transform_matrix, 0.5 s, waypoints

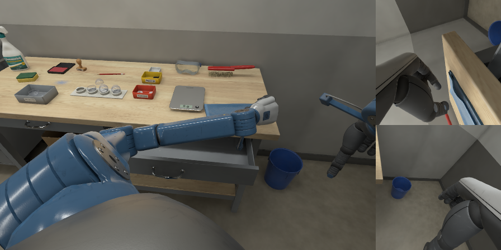R 699 83 1037, 0 0 -100, 100 0 0, 136, tips 21 -16 175, 30 148 177, 6 149 178, -18 150 173, -40 147 146. L 802 463 936, 54 75 -39, -81 59 0, 19, tips 21 -38 177, 21 -96 178, 9 -62 105, -14 -58 93, -31 -55 85. Camera 110 69 1498, 46 59 -67, 79 -62 0
right matrix: 0.000 1.000 -0.003 0.699 1.000 0.000 -0.002 0.083 -0.002 -0.003 -1.000 1.037; gripper: 0.136; thumb: 0.021 -0.016 0.175; index: 0.030 0.148 0.177; middle: 0.006 0.149 0.178; ring: -0.018 0.150 0.173; little: -0.040 0.147 0.146
left matrix: -0.227 -0.810 0.541 0.802 -0.313 0.587 0.747 0.463 -0.922 0.000 -0.387 0.936; gripper: 0.019; thumb: 0.021 -0.038 0.177; index: 0.021 -0.096 0.178; middle: 0.009 -0.062 0.105; ring: -0.014 -0.058 0.093; little: -0.031 -0.055 0.085

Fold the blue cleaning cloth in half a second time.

right matrix: 0.001 1.000 -0.003 0.699 1.000 -0.001 -0.003 0.083 -0.003 -0.003 -1.000 1.038
left matrix: -0.393 -0.808 0.438 0.759 -0.541 0.589 0.601 0.507 -0.744 -0.001 -0.668 0.975; index: 0.021 -0.095 0.178; ring: -0.014 -0.057 0.093; little: -0.030 -0.055 0.085
